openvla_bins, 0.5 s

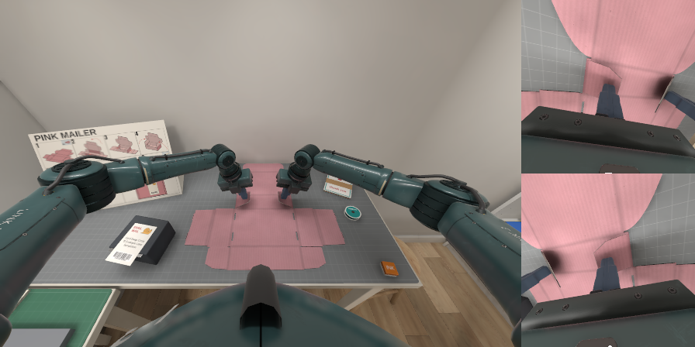R 90 84 665, -23 64 73, 97 17 16, 0. L -62 84 664, 24 65 72, 97 -18 -17, 0. Base. Head 0 42. Camera 1408, 0 -74 -67

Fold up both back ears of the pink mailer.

121 140 139 128 127 129 0 135 139 139 128 129 127 0 128 128 128 128 128
